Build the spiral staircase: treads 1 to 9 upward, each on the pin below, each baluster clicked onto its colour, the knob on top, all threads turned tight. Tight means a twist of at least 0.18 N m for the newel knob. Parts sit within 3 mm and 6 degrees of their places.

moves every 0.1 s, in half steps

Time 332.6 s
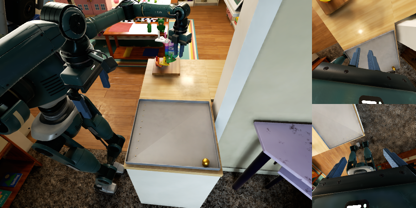C547 R458582331501600500475500403110e419539267 L531621447499600500572500431024e467574486

B503468465
B503472469
B503477474
B502483481
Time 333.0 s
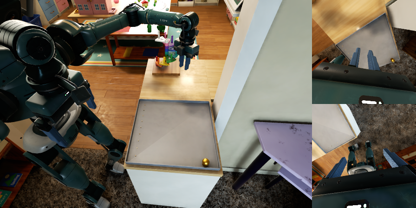C547 R451582312501600500466500406110e406539252 L535621421499600500565500424024e475574465

B501489488
B501495494
B502495494
L501502502 B504490488
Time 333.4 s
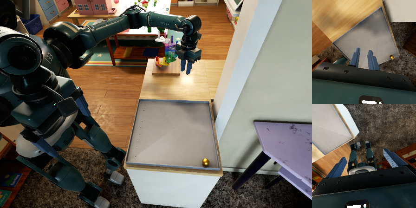C547 R449582307501600500464500407110e403539248 L536621414499600500563500422024e477574459

B507482479
B510475471
B512470465
B512466462
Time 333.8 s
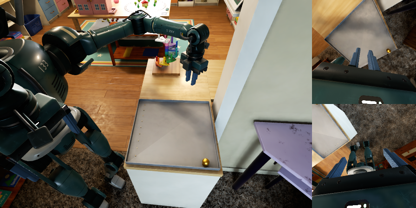C547 R444582291501600499456500410110e393539236 L539621391499600500557500418024e484574441

B513465460
B512466461
B512469463
B510473468
